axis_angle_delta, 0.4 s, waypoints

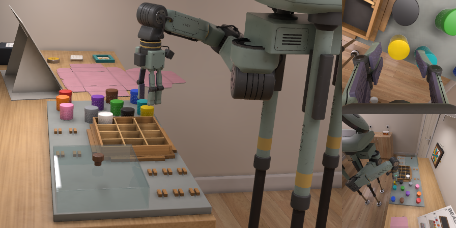R 483 -186 96, 0 0 -100, 42 -91 0, 56. Base. Camera 816 1448 576, -23 -92 -30, -97 22 6

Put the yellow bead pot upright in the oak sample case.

position: -0.1 0.0 -3.1
base: 0.0 0.0 0.0
